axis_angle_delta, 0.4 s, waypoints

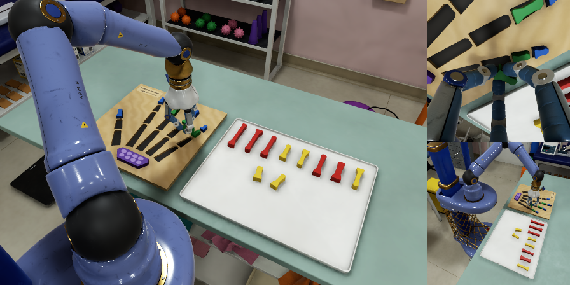R 498 145 66, 0 0 -100, 41 -91 0, 10, tips 0 -11 146, 13 7 146, -12 7 146. Base. Camera -113 -287 741, 62 34 -71, 48 -88 -1

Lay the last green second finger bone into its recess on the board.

position: 4.3 10.0 0.1; rotation: 0.01 0.00 1.00 46.4; gripper: 0.0; thumb: 0.0 0.3 -0.2; index: -0.4 -0.2 -0.2; middle: 0.4 -0.3 -0.2
base: 0.0 0.0 0.0
